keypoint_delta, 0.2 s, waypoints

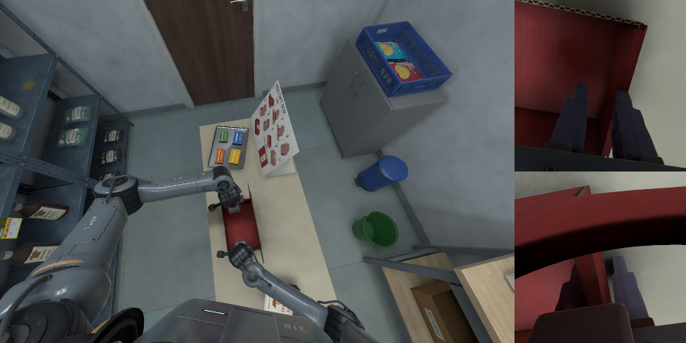R -63 901 -57, 0 100 0, 21 0 -98, 25. L -104 834 150, 0 100 1, -21 -1 98, 26. Base. Head 9 69. Camera 916, 0 93 36, 100 0 0

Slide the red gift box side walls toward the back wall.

R500471500500501500500501500 L499506500500501502502500493 B500500500 E500500
